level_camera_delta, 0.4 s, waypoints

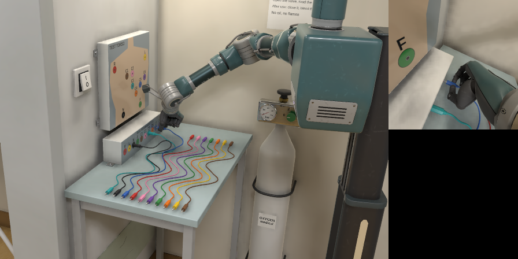R -95 625 1611, -28 95 10, 34 0 94, 0, tips 18 35 106, 19 55 108, 6 45 62, -10 43 56, -22 42 51. Base. Camera 656, 2 36 93, 100 -4 0

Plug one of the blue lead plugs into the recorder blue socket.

R495499500500502502501t505528481i506476479m500499500r500499500l501499500 B500500500
